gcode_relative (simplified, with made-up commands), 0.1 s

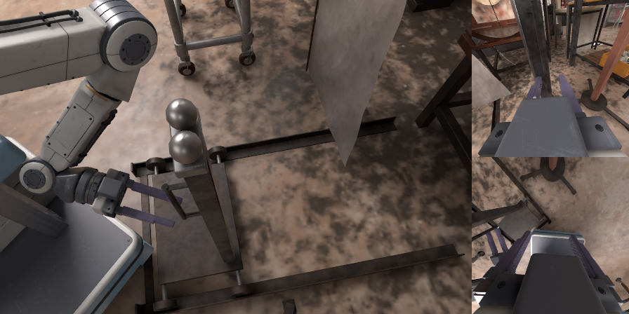R 600 106 764, 0 0 -100, 0 -100 0, 80. L 517 347 591, 89 35 -29, 36 -93 0, 35. Camera 755 274 1186, -30 35 -88, 82 57 -5

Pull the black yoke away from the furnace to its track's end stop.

T2 G91 G1 X-8.8 Y-3.3 Z-12.0 A-1.1 B3.0 C-0.2 S49.9
